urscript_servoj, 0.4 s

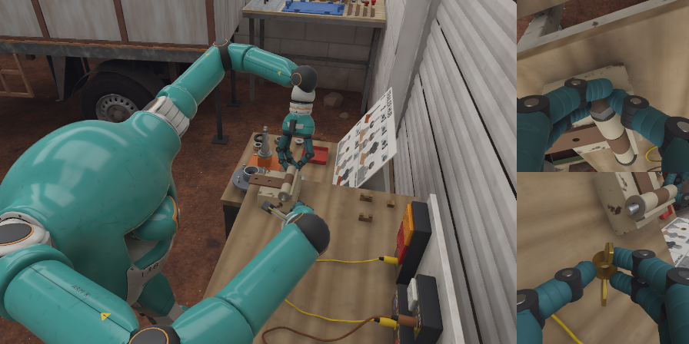R joints 112 43 -80 95 135 -49 -21, 413 139 84, -30 70 -65, 28 71 64, 10, tips 0 -14 145, 12 13 146, -12 13 147. L joints -36 98 62 116 -60 80 12, 346 377 64, 5 -34 -94, 97 -19 12, 3, tips 0 12 145, 12 -1 142, -12 -16 147. Torso joints 429. Base. Camera 562 -453 692, -29 74 -61, 93 37 0
servoj([1.9471, 0.7428, -1.3943, 1.6558, 2.3493, -0.8477, -0.3591]) # right
rq_move(236) # right
set_thumb([0.000, -0.014, 0.145]) # right
set_index([0.012, 0.013, 0.146]) # right
set_middle([-0.012, 0.013, 0.147]) # right
servoj([-0.6280, 1.7165, 1.0761, 2.0268, -1.0476, 1.3929, 0.2033]) # left
rq_move(248) # left
set_thumb([0.000, 0.012, 0.145]) # left
set_index([0.012, -0.001, 0.142]) # left
set_middle([-0.012, -0.016, 0.147]) # left
set_torso([0.429])
set_base([0.000, 0.000, 0.0000])

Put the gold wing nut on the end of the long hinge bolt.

servoj([1.7525, 0.7832, -1.4056, 1.9218, 2.4060, -0.3217, -0.0847]) # right
rq_move(255) # right
set_thumb([0.000, 0.000, 0.139]) # right
set_index([0.012, 0.002, 0.142]) # right
set_middle([-0.012, -0.001, 0.141]) # right
servoj([-0.6276, 1.7181, 1.0767, 2.0304, -1.0447, 1.3912, 0.2045]) # left
rq_move(255) # left
set_thumb([0.000, 0.000, 0.140]) # left
set_middle([-0.012, 0.005, 0.138]) # left
